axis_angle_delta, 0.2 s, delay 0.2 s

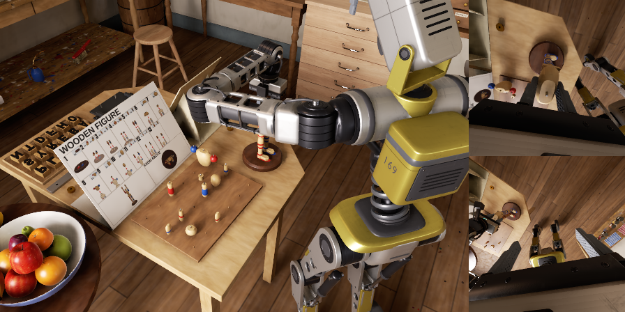R 392 -94 546, 0 0 -100, 0 -100 0, 110. L 425 193 221, 0 0 -100, -73 -68 0, 34. Base. Camera -551 577 983, 70 -20 -68, -27 -96 0

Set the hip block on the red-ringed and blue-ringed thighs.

right position: 0.0 0.0 0.0
left position: 0.0 0.0 -0.4; gripper: 0.0
base: 0.0 0.0 0.0
